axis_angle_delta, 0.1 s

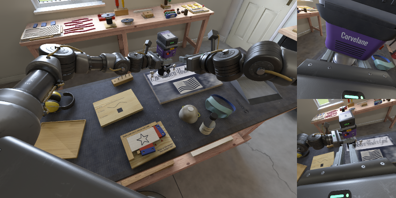R 655 59 326, 63 64 -43, 71 -71 -1, 17. L 794 169 214, 80 -53 -26, -55 -83 0, 61. Base. Head 20 50. Camera 127 27 668, 60 22 -77, 34 -94 0

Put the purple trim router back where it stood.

right position: -0.3 -0.1 0.2; rotation: 0.25 -0.97 0.08 0.2
left position: 2.4 3.3 -0.2; rotation: 0.04 -0.40 0.92 2.0; gripper: 5.1
base: 0.0 0.0 0.0
